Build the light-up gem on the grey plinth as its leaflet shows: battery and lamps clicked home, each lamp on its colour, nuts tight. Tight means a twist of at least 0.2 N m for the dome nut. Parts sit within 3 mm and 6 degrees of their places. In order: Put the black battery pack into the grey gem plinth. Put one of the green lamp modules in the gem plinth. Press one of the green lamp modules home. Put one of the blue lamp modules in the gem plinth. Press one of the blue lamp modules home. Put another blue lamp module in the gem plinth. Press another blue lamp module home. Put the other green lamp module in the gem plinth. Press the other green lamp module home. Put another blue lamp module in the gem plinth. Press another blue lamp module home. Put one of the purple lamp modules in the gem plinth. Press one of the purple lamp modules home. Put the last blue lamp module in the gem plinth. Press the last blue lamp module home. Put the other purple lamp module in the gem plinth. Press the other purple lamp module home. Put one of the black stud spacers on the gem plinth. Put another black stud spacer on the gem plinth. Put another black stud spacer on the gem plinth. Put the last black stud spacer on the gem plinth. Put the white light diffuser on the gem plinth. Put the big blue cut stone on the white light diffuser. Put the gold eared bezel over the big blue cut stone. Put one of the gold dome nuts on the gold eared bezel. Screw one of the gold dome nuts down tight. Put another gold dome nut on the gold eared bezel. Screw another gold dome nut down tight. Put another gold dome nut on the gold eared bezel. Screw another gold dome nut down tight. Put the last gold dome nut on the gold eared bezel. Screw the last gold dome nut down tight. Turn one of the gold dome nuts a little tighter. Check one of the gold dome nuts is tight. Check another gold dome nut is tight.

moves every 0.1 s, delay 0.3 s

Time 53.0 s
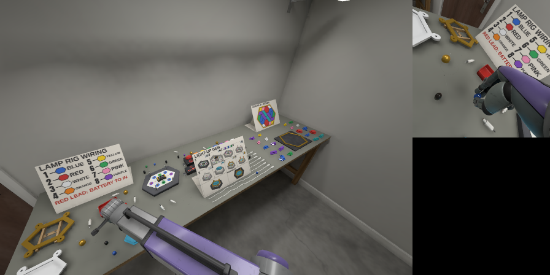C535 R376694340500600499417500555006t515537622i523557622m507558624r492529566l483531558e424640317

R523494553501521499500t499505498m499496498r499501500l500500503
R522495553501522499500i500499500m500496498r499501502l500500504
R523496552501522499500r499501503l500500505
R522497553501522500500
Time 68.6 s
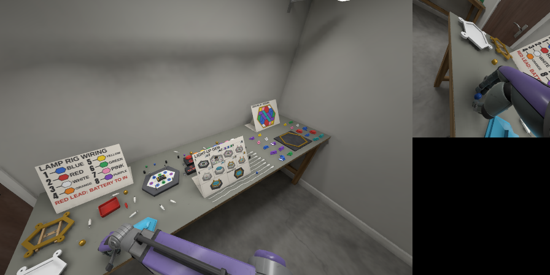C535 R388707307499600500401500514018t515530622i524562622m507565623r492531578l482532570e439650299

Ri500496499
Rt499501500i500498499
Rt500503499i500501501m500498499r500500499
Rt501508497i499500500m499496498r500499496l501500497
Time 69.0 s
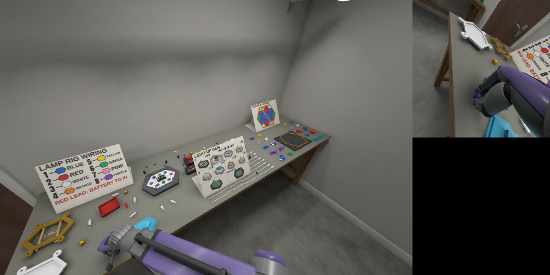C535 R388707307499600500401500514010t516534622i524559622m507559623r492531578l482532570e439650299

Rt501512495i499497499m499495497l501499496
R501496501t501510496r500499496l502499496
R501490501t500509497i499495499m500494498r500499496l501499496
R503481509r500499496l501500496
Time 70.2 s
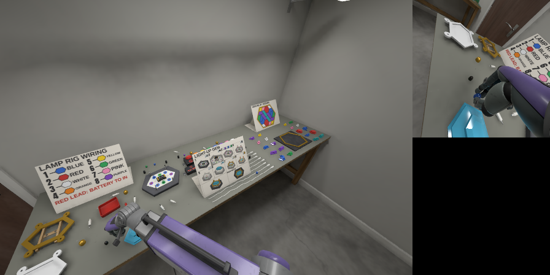C535 R392693325499600499401499515006t516536621i523558622m506556622r492529569l484531559e443639313

R516487556500501499500
R517488557
R517489557500502500500
R518491557
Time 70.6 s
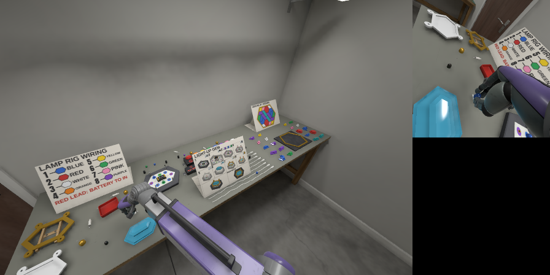C535 R398686346499600500401499517006t516536621i523558622m506556622r492528566l483531557e446634331

R517492557
R517497556501501500500
R518503557501502500500
R518514552501503500500
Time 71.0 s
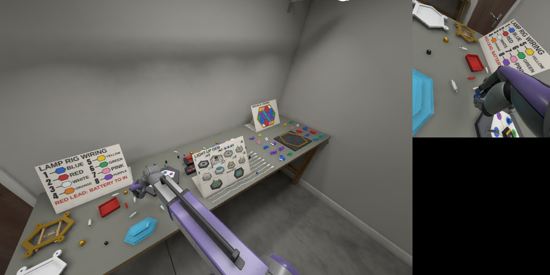C535 R404682368500600499402500518006t516536621i523558622m506556622r492528565l483531557e450631350

R517525545
R514530533501502500500
R509526519
R504517507
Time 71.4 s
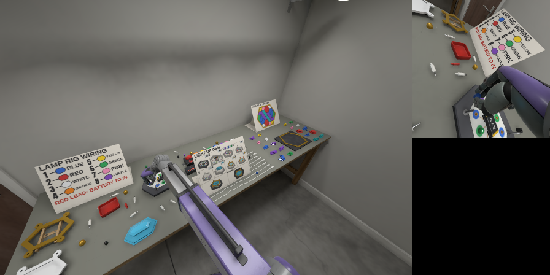C535 R410684390499600499402500520006t516536621i523558622m506556622r492528565l483531557e454632369

R502508501
Rt499509497r500501497
hold
hold
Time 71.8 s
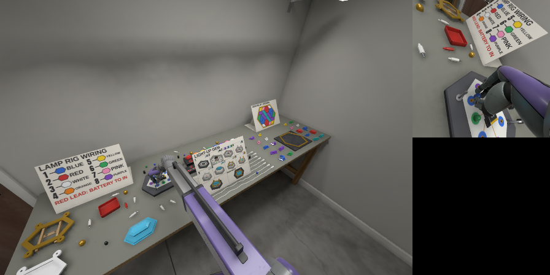C535 R413694399499600499402499522006t516536621i523558622m506556622r492528565l483531557e456641376

hold
hold
hold
R502498499
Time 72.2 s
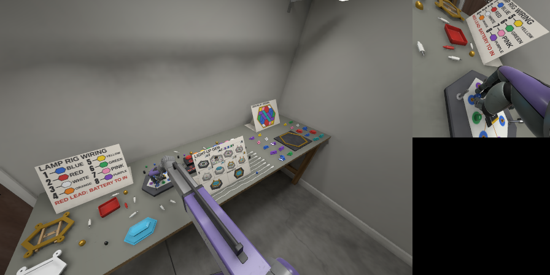C535 R414695399499600500402499522006t515536621i523558622m506556622r492529564l483531556e456642376

hold
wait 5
R500503500
R500507500500501499500
R501508500
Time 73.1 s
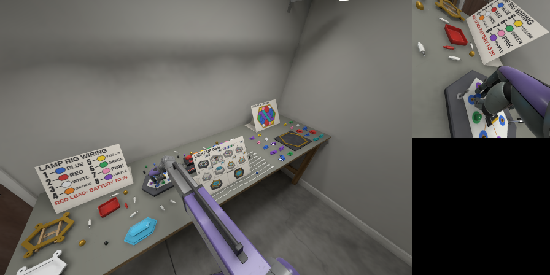C535 R414695399499600500402499522006t515536621i523558622m506556622r492529564l483531556e456641376

R501507500
R501504500
R501503500
hold
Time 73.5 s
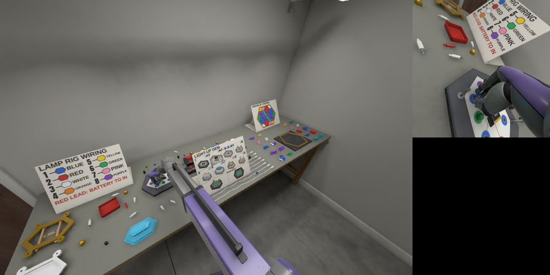C535 R414697399500600500403501523006t515536621i523558622m506556622r492529564l483531556e456643376

hold
hold
R501500499t502515494i499494498m499493497r499500499
R501501499t502519492i499492498m499491496
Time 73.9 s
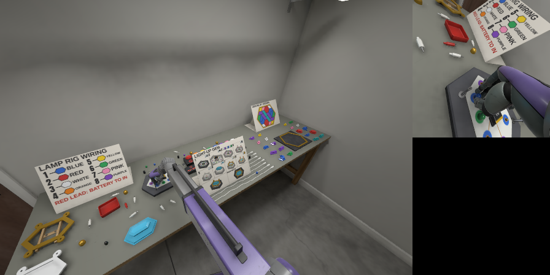C535 R414699400500600500403500523006t515536621i523558622m506556622r492529564l483531556e456645377

R501502499t503520492i499490497m499490496
R501504500
R501506500t502519492i498490497
R501507500t502518492i498492497
Rt502517493i498493498m501493497
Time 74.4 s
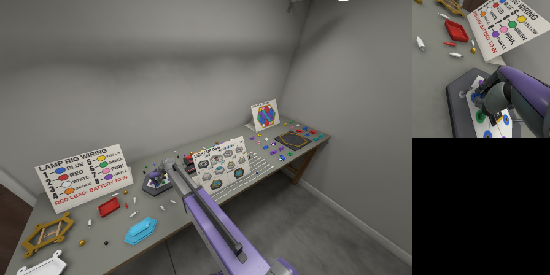C535 R414699399500600500403500523004t515538621i523557622m505556622r492529564l483531556e456645376

Rt502515494
R500503500t502517492i498491497
R500500499m499492496
R501499499t501517493m499493497
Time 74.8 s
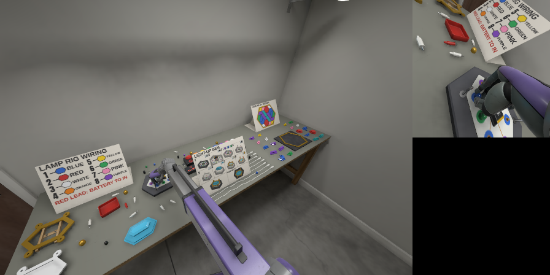C535 R413700400500600500403500523004t515537621i524557622m505555622r492529564l483531556e455646377

R501499499t501519492m499492496
Rt502519492i498490497m500491496
hold
R501499500t502519492
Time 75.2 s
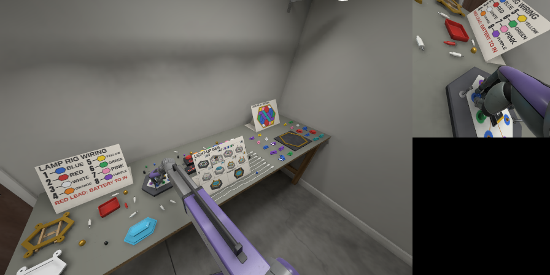C535 R414699400500600500403500523004t515537621i523557622m505555622r492529564l483531556e456645376

hold
Rt502518493i499492497m500492496
R501499499t501509497i499496499m500496498r500500499
Rt500500499i500499500m499500500r501500500l501500500
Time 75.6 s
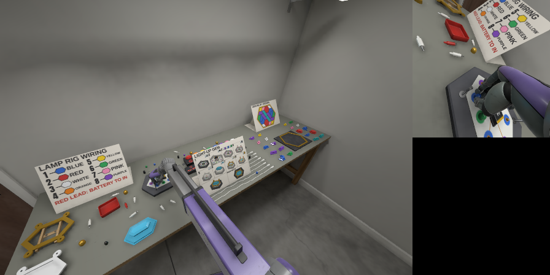C535 R414699399500600500403500523004t515537621i523557622m506555622r492529564l483531556e456645376

Rt500499500i499500500m499500500r500500499l499500500
Ri499500500m500501500r499500500l499500500
R501495500t500500499i500501500r499500500l500500501
R501488500t500500499m501502500l501500500
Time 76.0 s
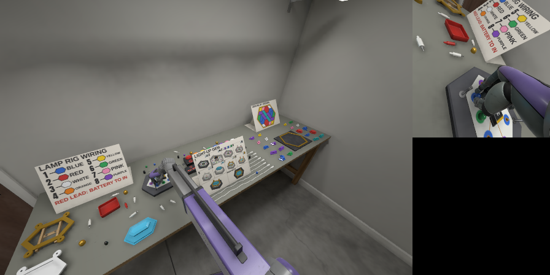C535 R414699399500600500403500523005t515536621i523558622m506556623r492529564l483531556e456645376

R506484500t500496500i500505501m500506500r500500501l501500501
R514485502t500492501i500509501m500511500r500500505l500500506
R518492502t500492501i500509501m500510500r500499506l500500505
R513502502i500505500r500502508l500501509
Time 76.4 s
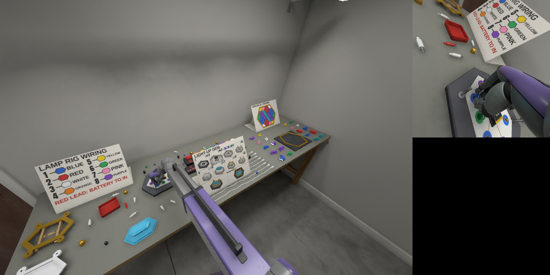C535 R414698400500600500403500523008t515535621i523559622m506557623r492529565l482531557e456644376

R507509500r500502506l500501504
R504512500r500502505
R504510499i501501500l500501502
R504513499r499501503l500501506
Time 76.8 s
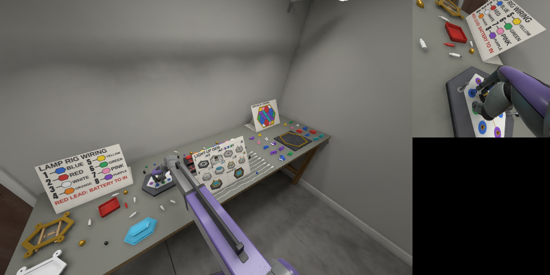C535 R418695400500600500403500523025t515527622i523568623m506568623r492529571l482531562e460641377

R504513500
R502510500
R501510499i500497499
R501510498i500496499
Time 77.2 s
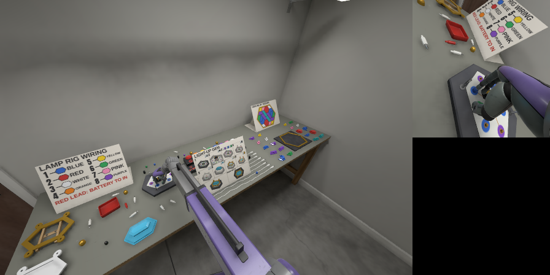C535 R419698401499600500403499523028t515526622i524570623m506568623r492531576l482532567e461644377

R503510498
R505510499i500496500
R505510500i500495500
R503510502i500493500
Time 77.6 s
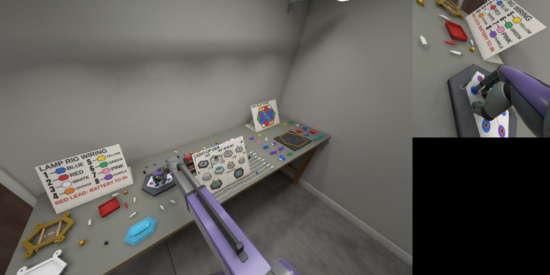C535 R419698401498600500403498523028t515526622i524571623m506568623r491532578l482532570e461645377

R501510502
R501510500i499491499
R501508499
R500504499i499492498
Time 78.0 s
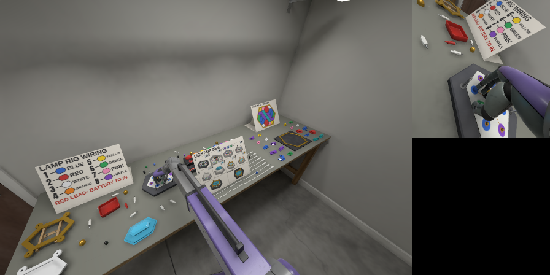C535 R419698401497600500403498523029t515526622i524572623m506568623r491532578l482532570e462645378

R500501500500499497500i499492498
R500497500i499492498
R500492499
R501487499
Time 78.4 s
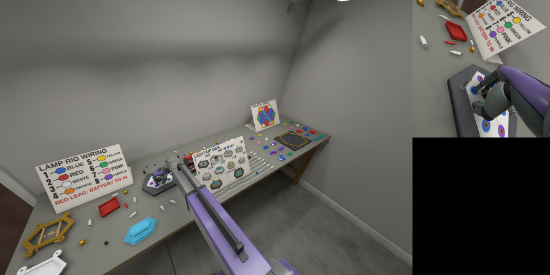C535 R419697401498600500403498523028t515526622i524570623m506568623r491532578l482532570e461644377

R501487499i500501501
R501492500i501505501
Ri501506501
hold
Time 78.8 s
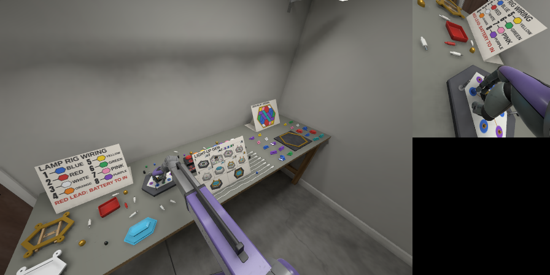C535 R419696400500600500403500522024t515526622i523563622m506568623r491532578l482532570e461642377

hold
hold
hold
hold
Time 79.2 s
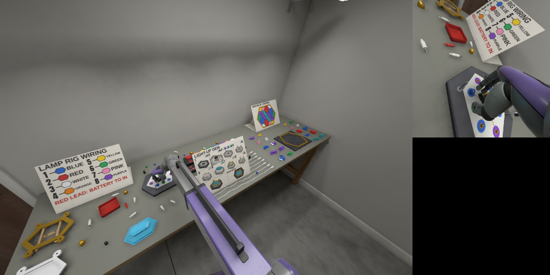C535 R419693401500600500403500522027t515526622i524569623m506568623r491532578l482532570e460640377

R500492501500501500500
R499483504500503500500
R495473512500508500500
R491469519500513501500
R490473520500513501500
R493481514500510500500
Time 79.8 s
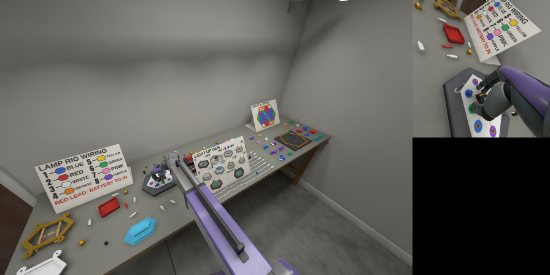C535 R418690402500600500403500525027t515526622i524569623m506568623r491532578l482532570e460638377

R497489507
hold
hold
hold
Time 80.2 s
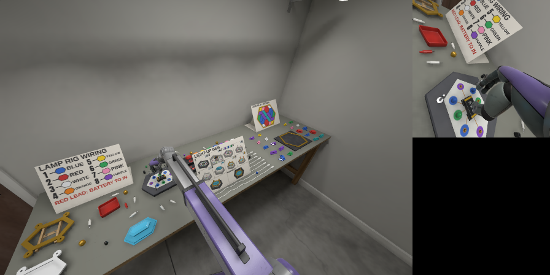C535 R415681408500600499408501539027t515526622i524569623m506568623r491532578l482532570e456630380

B501503499
B502511495
B505524490
B507537485
B509547481
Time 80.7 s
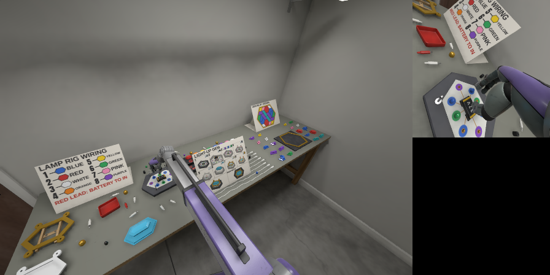C535 R414680409500600499408500540027t515526622i524569623m506568623r491532578l482532570e455629381

B511556478
B513561475
B513564474
B513564474
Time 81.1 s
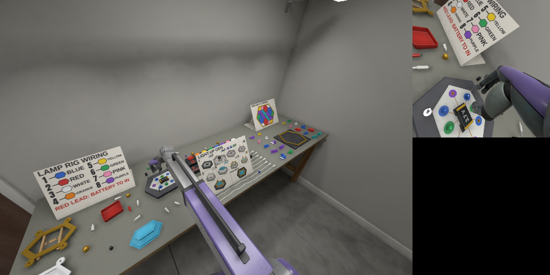C535 R414680409500600500408500540027t515526622i524569623m506568623r491532578l482532570e455629380

B513562475
B512555478
B509547481
B507537485
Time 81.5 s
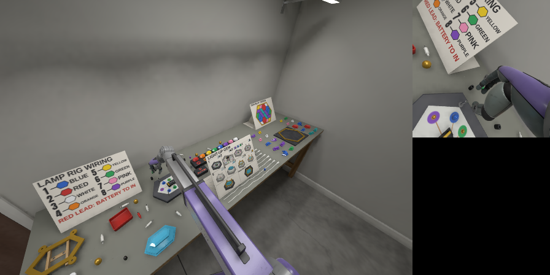C535 R414680409500600500408500540027t515526622i524569623m506568623r491532578l482532570e456629381

B505524490
B502512495
hold
hold
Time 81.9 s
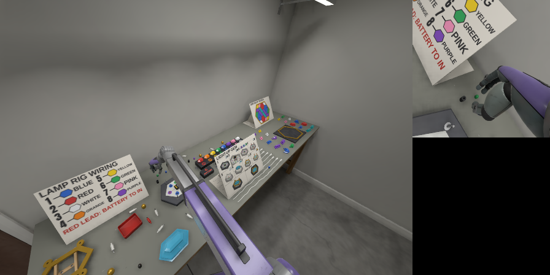C535 R415680409500600499408501540027t515526622i524569623m506568623r491532578l482532570e457629381

hold
hold
R499503503500503500500
R497508508500506500500
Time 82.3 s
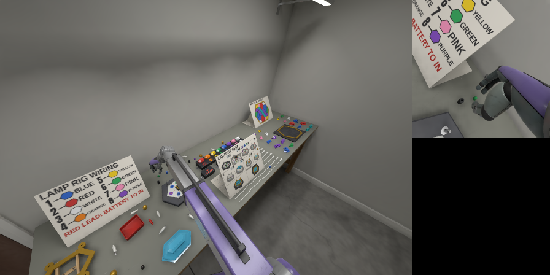C535 R415680409500600500408500540027t515526622i524569623m506568623r491532578l482532570e456629381

R492516516500512500500
R488523522500516500500
R486529527501519500500
R487531526501519501500
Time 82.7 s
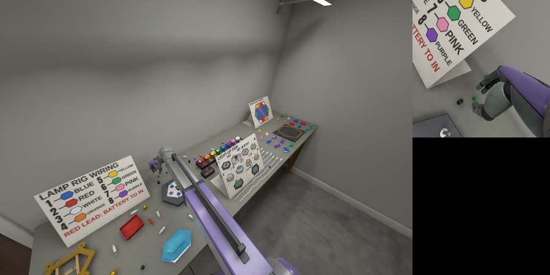C535 R414682410500600499410501543027t515526622i524569623m506568623r491532578l482532570e455630381

R491528519501514501500
R496522509501508500500
R499512503
hold
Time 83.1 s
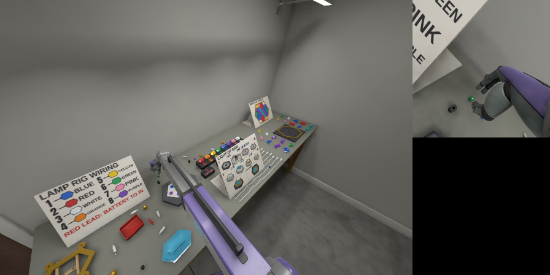C535 R409692420500600499422501562027t515526622i524569623m506569623r491532578l482532570e447639385

hold
hold
hold
hold
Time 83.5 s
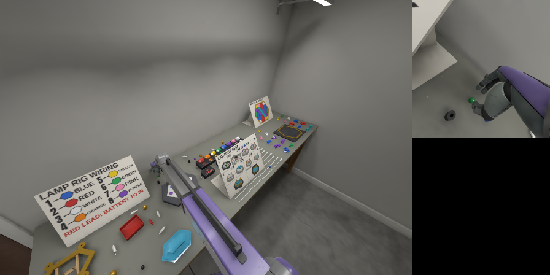C535 R407699422500600500426500568027t515526622i524569623m506569623r491532578l482532570e445645386

hold
R502503499
R502509499
R502514499
R501516500
R501514500
R501510499
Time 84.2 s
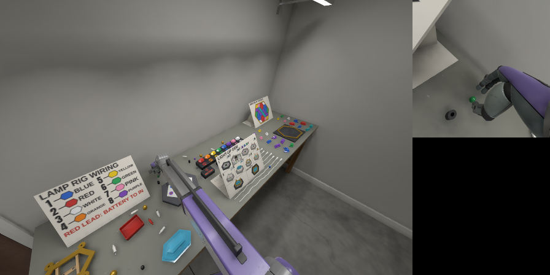C535 R407700422500600500426500568027t515526622i524569623m506569623r491532578l482532570e445646386

R501505499
hold
hold
hold
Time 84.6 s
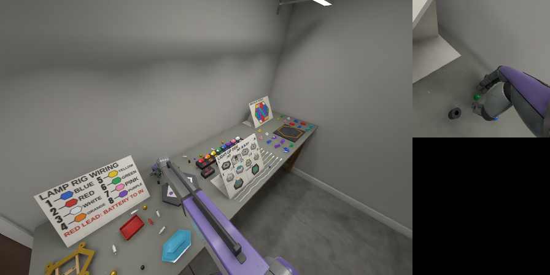C535 R407706422500600500426500568027t515526622i524569623m506569623r491532578l482532570e445651386

Rt500502500m500499500
Rt500505500i500497500m500496500
hold
Rt500504500i500497500m500496500
Rt500504500i500497500m500496500
Ri500497500m500496500
